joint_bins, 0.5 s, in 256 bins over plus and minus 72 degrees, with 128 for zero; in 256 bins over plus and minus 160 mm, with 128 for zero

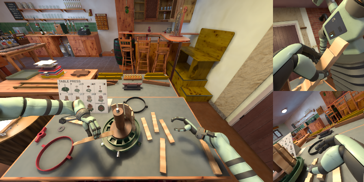R joints 1 40 -4 101 131 -49 15, 424 -226 141, 1 99 -17, 100 -1 2, 43, tips 13 12 104, 20 67 105, 5 66 105. L joints 87 65 -114 90 -29 106 43, 320 191 215, -69 -40 -60, 12 75 -65, 25, tips 14 -20 104, 20 -58 105, 5 -58 105. Torso joints 248. Base. Head 0 32. Camera 123 0 630, 79 0 -62, 0 -100 0

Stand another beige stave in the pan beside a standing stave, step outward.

128 128 128 128 128 128 128 136 128 128 128 128 128 128 128 128 128 119 121 127 103 143 142 144 32 128 123 126 128 130 127 128 129 127 128 128 128 128 128 128
